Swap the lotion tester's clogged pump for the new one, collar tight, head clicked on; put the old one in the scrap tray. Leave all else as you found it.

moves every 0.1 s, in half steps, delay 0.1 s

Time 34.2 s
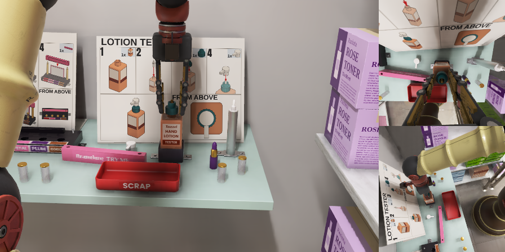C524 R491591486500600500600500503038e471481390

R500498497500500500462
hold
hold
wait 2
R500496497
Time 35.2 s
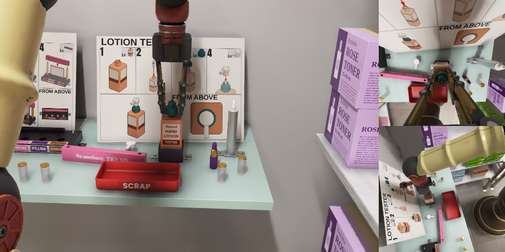C524 R491591486500600500600500502030e471481391

R500496497500454500500
R500496497500408500500
R500496497500384500500
R500496497500382500500
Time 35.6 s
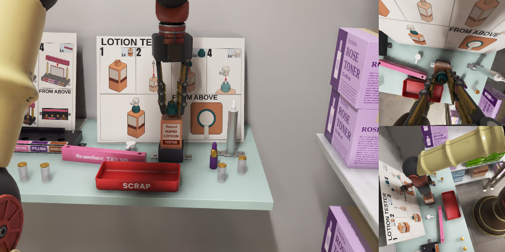C524 R491591486500600500595500532030e471481391

R500496497500382500500
R500496497500382500500
R500496497500382500500
R500496497500382500500
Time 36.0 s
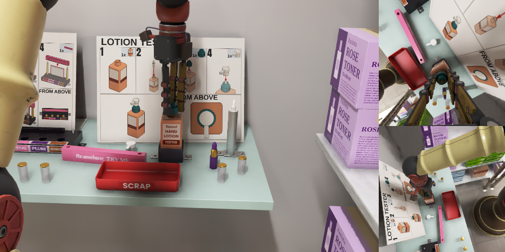C524 R491591486499600500540500592030e471481391

R500496497502382499500
R500496497502382499500
R500496497502382499500
R500496497502382499500
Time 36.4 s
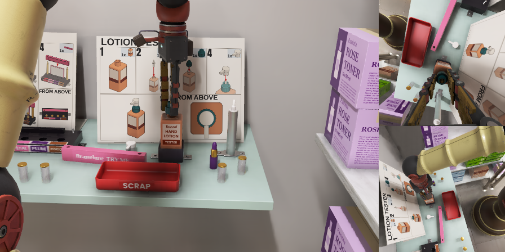C524 R491591486499600500460500591030e471481390

R500496497502384499500
R499496498502384499500
R499496498502382499500
R499496498500382500500
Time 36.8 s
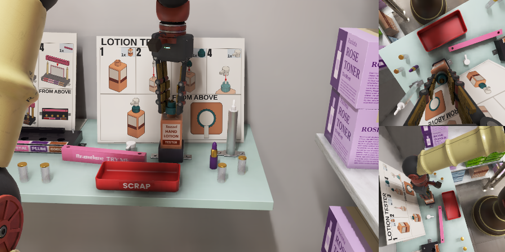C524 R491590486500600500405500533030e471481390

R500496497500382500500
R500496497502382499500
R500496497502382499500
R500496497502382499500
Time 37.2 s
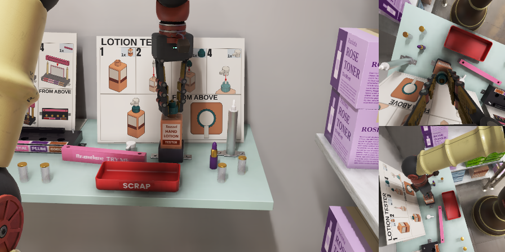C524 R491590486500600500412500452030e471481391

R500496497500382500500
R500496497500382500500
R500496497500382500500
R500496497502382499500
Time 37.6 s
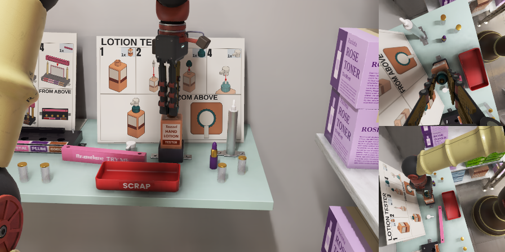C524 R491590487500600499476499403030e471481391

R500496497502384499500
R500496497500384500500
R500496497500382500500
R500494497500390500500
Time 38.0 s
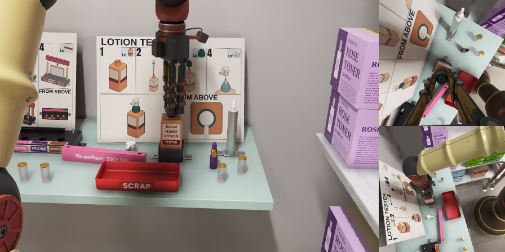C524 R491590486500600500555500417030e471481390

R500484497500428500500
R500472497
R500466497
R500468497500500500500
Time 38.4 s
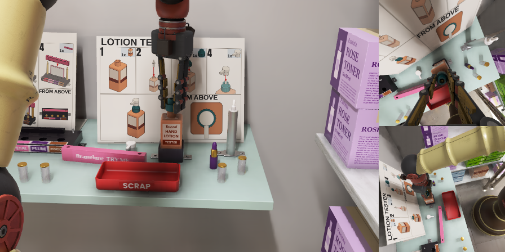C524 R491588487500600500590500456030e471480390

R500478497
hold
hold
hold
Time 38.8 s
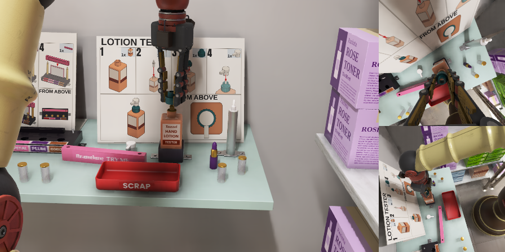C524 R491584486500600500590500456030e470479389

hold
R502478493501502502500
R508464484501508502500
R522470454500528500500
R538492422500548500500
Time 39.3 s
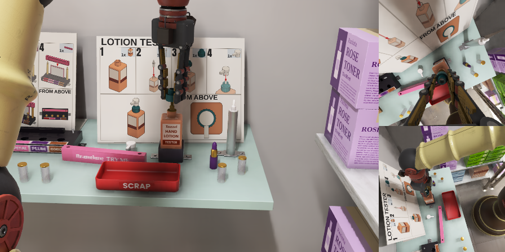C524 R492581486499600500589501454030e471477387

R549506400500560500500
R552510395500566500500
R550526399497568500500
R545544408497566500500
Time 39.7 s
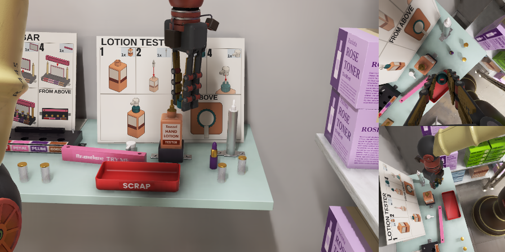C524 R500581468499600501565501424030e473468375

R534570427497558500500
R525586447499548498500
R515596468499540498500
R508600481500532500500
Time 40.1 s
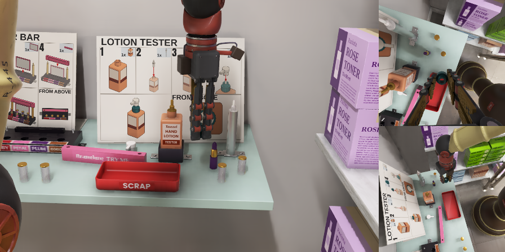C524 R508594453500600500528500404030e476467370

R503594488500526500500
R503582490502522499500
R501558492502514499500
R499540493502508499500
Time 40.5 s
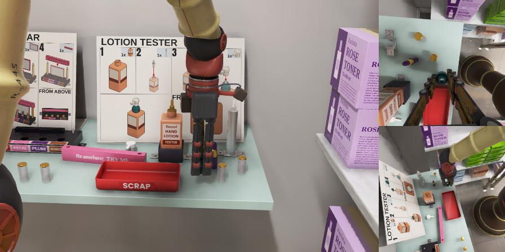C524 R509614450500600499508499400030e480475376

R499528496
R499526496
R500514500500500500500
R500504500500500500514
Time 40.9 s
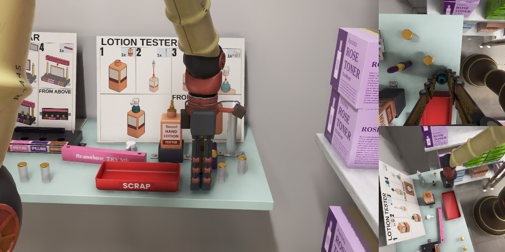C524 R510622449500600500505500400030e481479379

hold
R499498498
hold
hold
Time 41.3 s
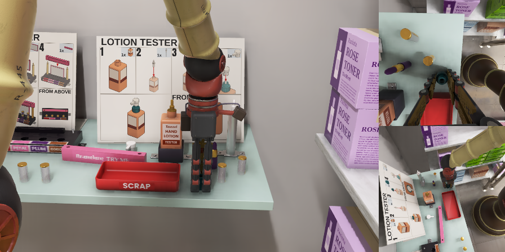C524 R510622449500600500504500400031e481479380

hold
hold
hold
hold
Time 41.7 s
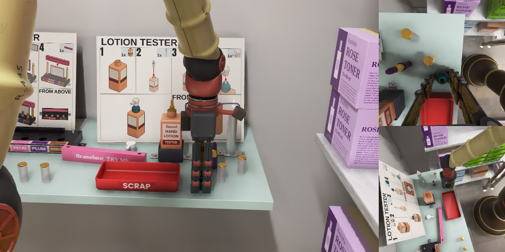C524 R510622450500600500504500400043e481479380

hold
R499480496503508500500
R499458496506520501490
R502428499512534499486
R503412500514548499500
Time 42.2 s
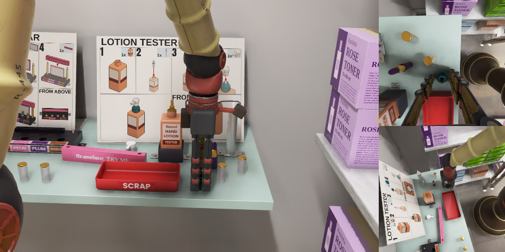C524 R510619449500600502498502400044e481477377

R508398504518564501500
R511392507522578505500
R509390511527586509500
R502396516528588513500
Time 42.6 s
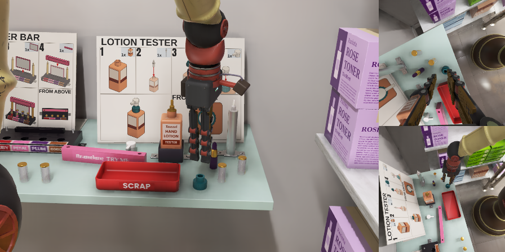C524 R511600450503599514457514411030e477466365

R488408530529588518500
R469426545530586522500
R446452563531582524500
R429474574530576525500
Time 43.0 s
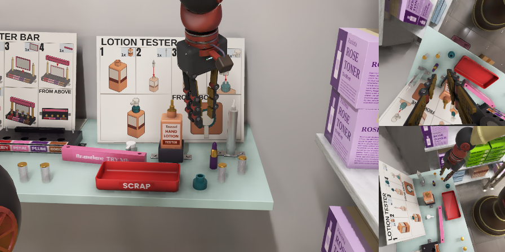C524 R509582456506595532412520457030e471458354

R421488578527568527500
R426492574525560526500
R442496556520544520500
R460496534514528514500
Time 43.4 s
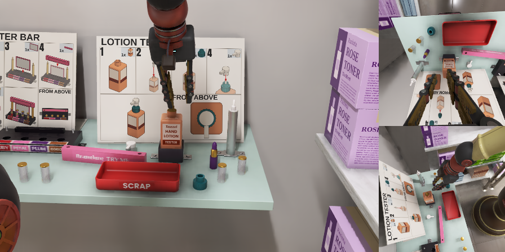C524 R495579472510589545401507508030e465458356

R481496515507514509500
hold
hold
R500498497
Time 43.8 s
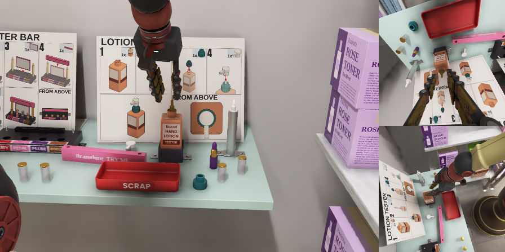C524 R489579477511586549402500522030e464459358

hold
hold
hold
hold
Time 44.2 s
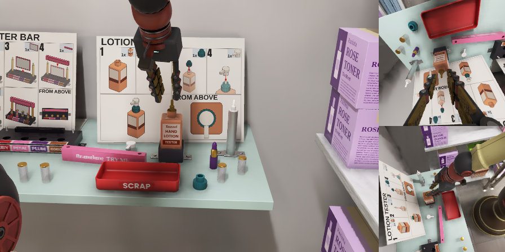C524 R489579477510586549402500521030e464459358

hold
R504506505502500499500
R506518511
R507528515
R506530518
R505528516
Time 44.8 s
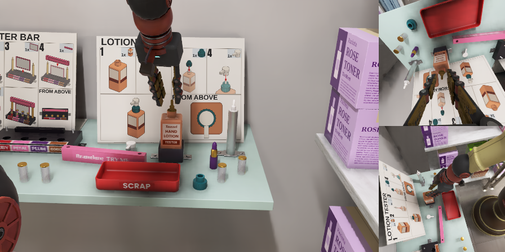C524 R490582479511586550402500521030e464461361

R504524512
R503518510
R503516508
R502508503
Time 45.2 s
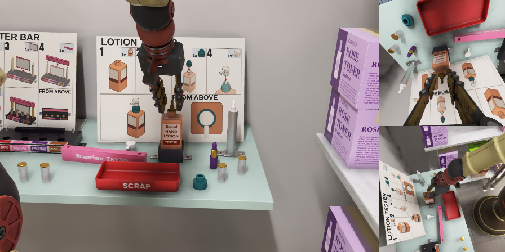C524 R491588483511586550402500521030e465464366

hold
hold
R500498497500500500470
hold
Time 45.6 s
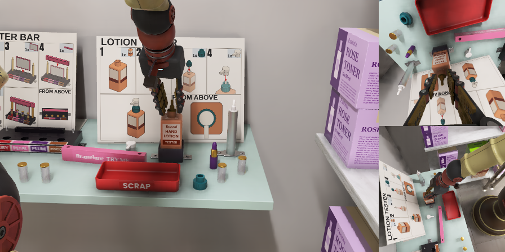C524 R491589483511586550402500521030e466465367

hold
hold
hold
hold
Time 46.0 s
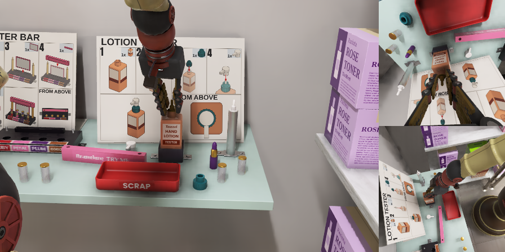C524 R491590484511586550402500521021e466465367

hold
hold
hold
hold
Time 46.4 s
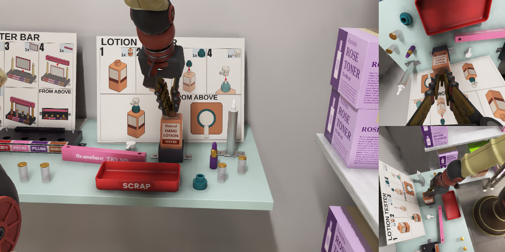C524 R491589483511586550402500521011e466465367

hold
hold
R502482499
R502464499
R502442499
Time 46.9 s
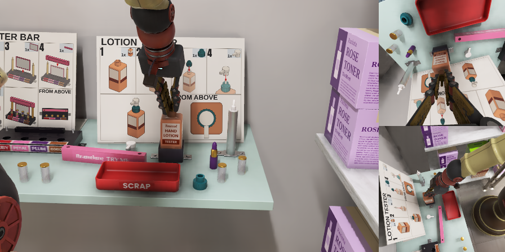C524 R491588483511586549402500521011e466465367

R502432496
R500416497
R500406497
R500398497
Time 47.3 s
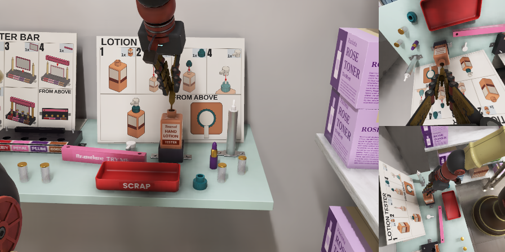C524 R491574483511586550402500521011e464460361

R500404497
R500424497
R502448499
R502474499
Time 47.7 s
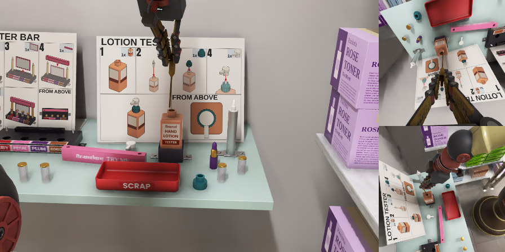C524 R491557483511586550402500521011e463455355

hold
hold
R493498491498494491500
R482498481492486481500
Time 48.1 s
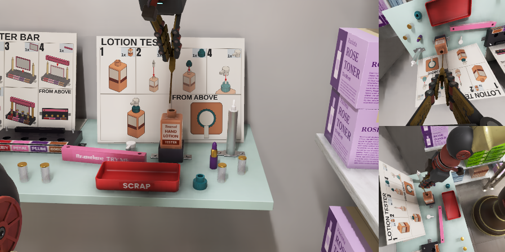C524 R491555483511586549402500521011e463455354

R469498471486476470500
R463500463482470464500
R459504461477466462500
R460506463476466460500
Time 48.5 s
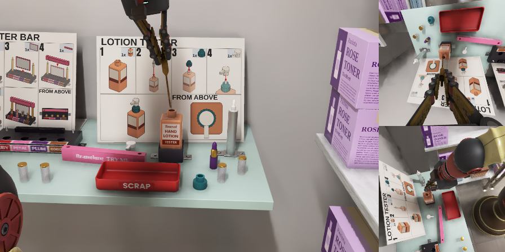C524 R485556478521587544403523502011e459453351

R464510464475466461500
R466516466473466463500
R466522466472466464500
R467526468470466465500
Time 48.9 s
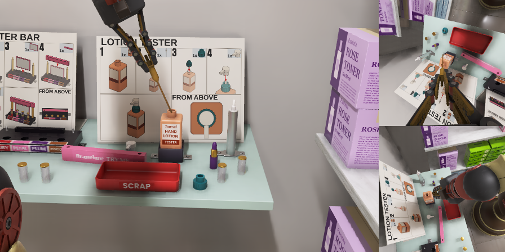C524 R477559471535587535415546473011e454453351

R470532468468466466500
R471536470467466468500
R474544470467468468500
R475550471465468469500
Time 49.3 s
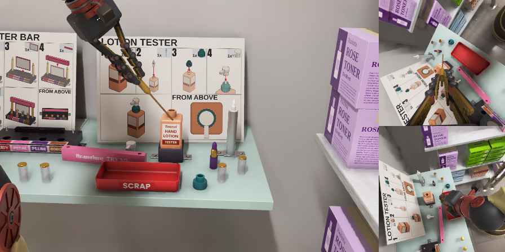C524 R470566465549583526438554443011e448455355

R477560475464468470500
R480568478462470471500
R482576481461470473500
R484580480461470473500
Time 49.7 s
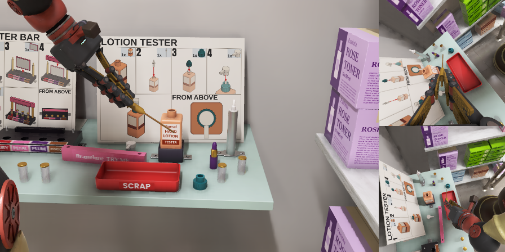C524 R466579460561577517464546419011e442461364

R484580480459472474500
R484580480457472475500
R484578482456474476500
R485576481459476477500
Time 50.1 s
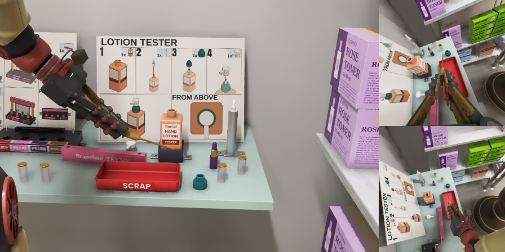C524 R462596457572569508489523403011e434472377

R488562484466480483500
R493542488476486489500
R499518493
R501504494497498500500
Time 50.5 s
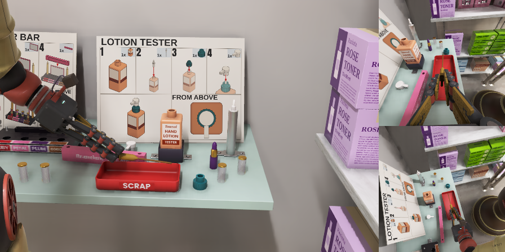C524 R459607455579561503503502400011e427484387

hold
hold
R502498499500500500500
hold
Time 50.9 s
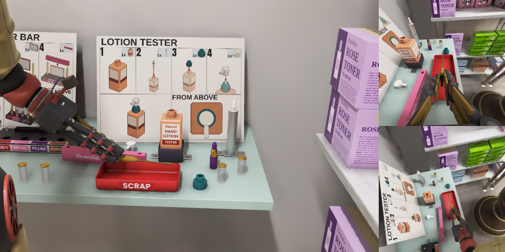C524 R459608454579561503503501400011e427484387

hold
R503496498
R503496498
hold
hold
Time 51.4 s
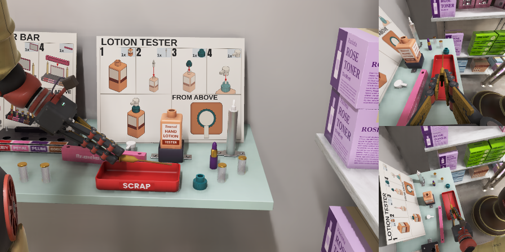C524 R460608454579561503503501400011e427485387

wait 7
R509508498500504500500
R514520499500506500500
R513532500
R507532499500502500500
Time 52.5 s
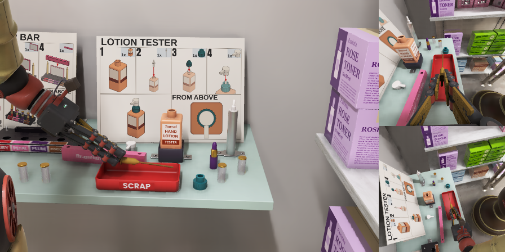C524 R461610454579561501500501400011e428487389

R502530496
R502526496500500500513
R500514497
hold
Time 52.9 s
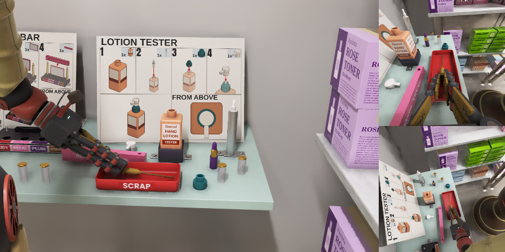C524 R461617454579561500499501400011e427491392

R502496499
hold
hold
hold
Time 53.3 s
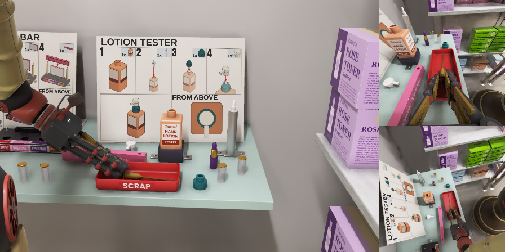C524 R461618454579561500500501400020e427492393

hold
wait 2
R498480497
R493460498501502502500
R490434497507504502500
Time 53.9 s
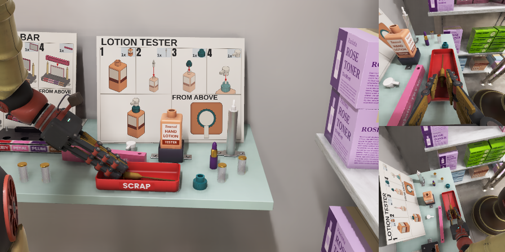C524 R461617454579561500500501400024e427491392

R492424496514506504506
R497420500527514512500
R504426502541524516500
R509434505547530521500
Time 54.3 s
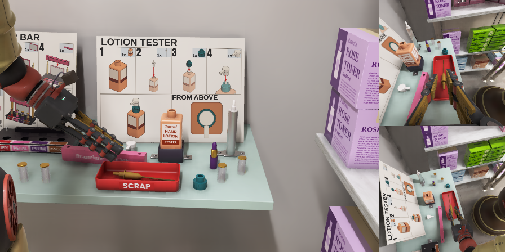C524 R459603455577564503495511401024e429481385

R511444504549532523500
R512448503549532523500
R512448503546532522500
R517448505544534524500
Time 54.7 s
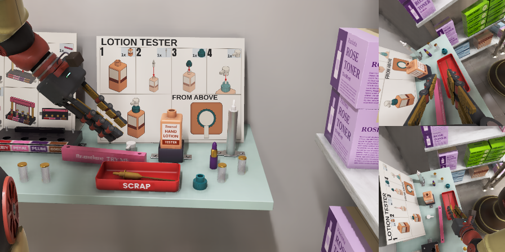C524 R461592456568573511470540413030e435470374

R522450508544534527500
R529456511542534528500
R538458513541536529500
R553466519539536530500
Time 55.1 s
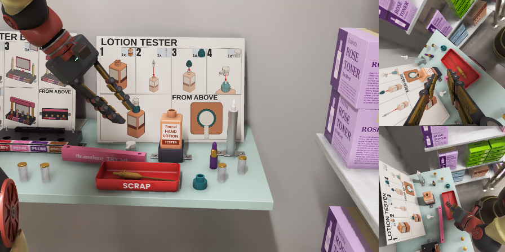C524 R464584458559579518447555436030e442462363

R568474528539536530500
R586482534535534528500
R598490540532534528500
R603496541529532528500
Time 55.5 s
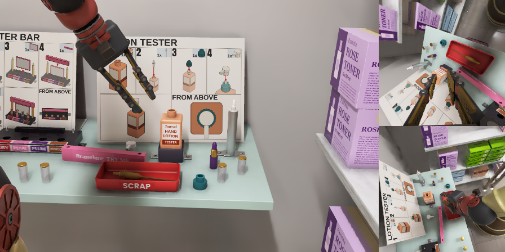C524 R477578464546584528420553472030e450459358

R603496543528532529500
R603496543528532529500
R605494542529532530500
R605498539526532530500
